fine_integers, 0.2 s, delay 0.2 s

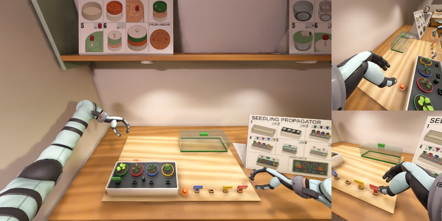R 371 -374 103, 2 66 -75, 100 -2 0, 22, tips 13 22 104, 18 57 106, 3 57 105. L 566 225 200, -48 -45 -76, -76 64 11, 32, tips 12 -17 104, 18 -61 105, 4 -62 105. Base. Camera 121 0 596, 86 0 -51, 0 -100 0
37111,-37423,10341,-18264,-17897,-6858,2172,1282,2246,10439,1795,5686,10560,342,5669,10494,56597,22475,20032,10779,-21971,2638,3220,1238,-1670,10395,1768,-6140,10533,357,-6159,10488,0,0,0

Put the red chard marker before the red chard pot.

37393,-34956,6846,-18255,-17892,-6874,2166,1286,2194,10436,1798,5689,10558,344,5673,10490,56592,22452,20034,10772,-21963,2653,3230,1232,-1652,10395,1765,-6090,10521,357,-6213,10503,1,1,0
